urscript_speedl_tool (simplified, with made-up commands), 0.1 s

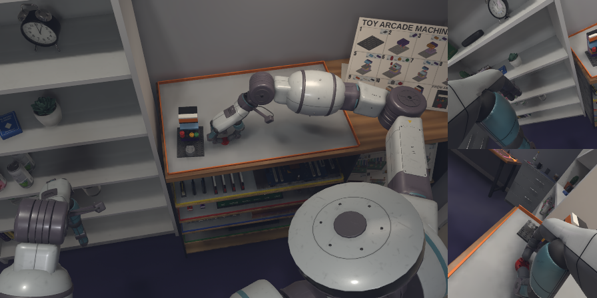R 1 1166 808, -5 100 -1, -97 -5 -25, 6, tips 24 39 133, 26 77 135, 9 55 85. L -370 908 406, 0 100 0, 48 0 -88, 119, tips 21 14 152, 30 -130 154, 6 -130 154. Camera 1183, 0 83 55, 100 0 0

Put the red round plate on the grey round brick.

right: speedl(in_tool([0.052, 0.064, 0.006, 0.03, -0.05, 0.31]), a=5)
right: rq_move(248)
right: set_thumb([0.000, 0.000, 0.000])
right: set_index([0.000, 0.000, 0.000])
right: set_middle([0.000, 0.000, 0.000])
left: speedl(in_tool([0.001, -0.001, 0.000, 0.00, 0.00, 0.00]), a=5)
left: rq_move(0)
left: set_thumb([0.000, 0.000, 0.000])
left: set_index([0.000, 0.000, 0.000])
left: set_middle([0.000, 0.000, 0.000])
